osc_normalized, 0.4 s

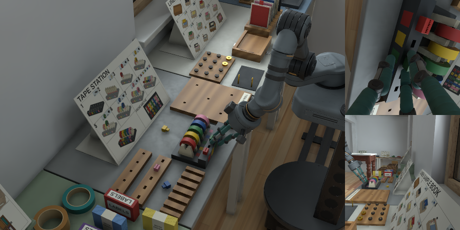R 359 407 57, 54 2 -84, 39 88 27, 26. Base. Camera -18 1525 1232, 33 -67 -67, -90 -44 -1

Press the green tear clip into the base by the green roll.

[-0.004, -0.005, -0.053, 0.000, 0.000, 0.000, 0.75, 0.000, 0.000, 0.000]
